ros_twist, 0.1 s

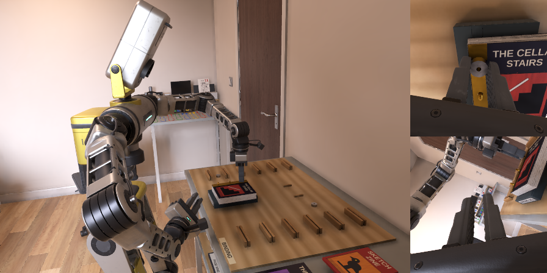R 270 -113 148, 32 93 19, 57 -3 -82, 13. L 429 182 87, 0 -1 -100, -2 -100 1, 21. Base. Camera 372 -983 604, -7 96 -27, 100 6 -5

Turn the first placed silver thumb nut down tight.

right_twist: {linear: {x: 0.000, y: 0.000, z: 0.000}, angular: {x: 0.00, y: 0.00, z: 0.00}}
right_gripper: {position: 0.013}
left_twist: {linear: {x: 0.004, y: 0.007, z: -0.001}, angular: {x: 0.02, y: 0.00, z: -1.74}}
left_gripper: {position: 0.016}
cmd_vel: {linear: {x: 0.000, y: 0.000}, angular: {z: 0.00}}
